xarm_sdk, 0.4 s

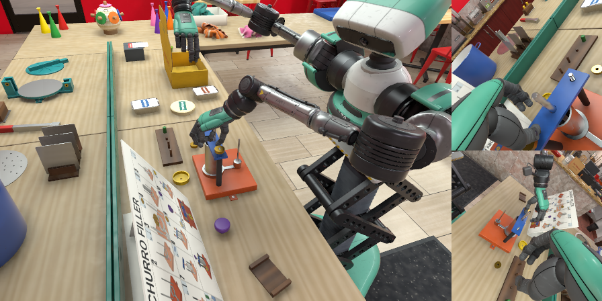R 532 -362 317, -1 0 -100, 4 100 0, 25, tips 15 27 124, 24 67 126, 6 68 125, -10 40 66, -21 39 60. L 551 -54 173, 3 -2 -100, -90 43 -3, 33, tips 19 -26 124, 24 -74 125, 6 -74 125, -10 -40 66, -22 -39 60. Base. Camera 735 607 690, -26 -74 -62, -95 30 4
right.set_servo_cartesian([532.3, -362.1, 316.9, 180.0, -0.4, 177.7])
right.set_gripper_position(226)
right.move_thumb(14.8, 26.8, 124.1)
right.move_index(24.2, 66.7, 125.6)
right.move_middle(6.1, 67.8, 125.3)
right.move_ring(-9.7, 40.2, 66.0)
right.move_little(-21.3, 39.1, 59.7)
left.set_servo_cartesian([550.6, -54.3, 173.4, -178.1, -0.2, -115.6])
left.set_gripper_position(289)
left.move_thumb(19.3, -26.4, 123.5)
left.move_index(23.6, -74.0, 125.3)
left.move_middle(5.8, -74.0, 124.8)
left.move_ring(-9.7, -39.8, 65.9)
left.move_little(-21.6, -39.1, 59.9)
base.move(0.0, 0.0, 0.0)

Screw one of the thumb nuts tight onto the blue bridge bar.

right.set_servo_cartesian([532.2, -361.4, 317.1, 180.0, -0.3, 177.7])
right.set_gripper_position(229)
right.move_thumb(14.9, 26.7, 124.1)
right.move_index(24.1, 66.8, 125.1)
right.move_middle(6.0, 68.0, 125.3)
right.move_ring(-9.8, 39.7, 65.3)
right.move_little(-21.2, 39.2, 59.6)
left.set_servo_cartesian([532.7, -28.6, 172.1, -178.2, -0.2, -115.5])
left.set_gripper_position(387)
left.move_thumb(15.3, -15.0, 125.2)
left.move_index(23.6, -74.5, 125.2)
left.move_middle(5.8, -74.1, 124.7)
left.move_ring(-9.7, -39.7, 65.9)
left.move_little(-21.4, -39.1, 59.9)
base.move(0.0, 0.2, 0.0)
